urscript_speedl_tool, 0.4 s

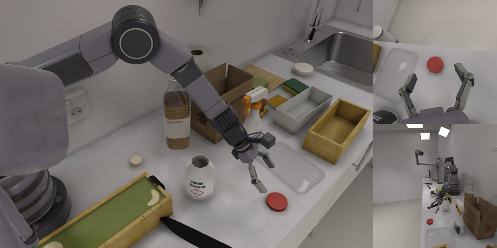R 197 579 458, 59 75 -29, -43 -1 -90, 76. Camera 678, -1 66 76, 100 1 0

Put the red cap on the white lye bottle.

speedl(in_tool([-0.013, -0.015, 0.050, 0.02, 0.03, 0.02]), a=5)
rq_move(43)
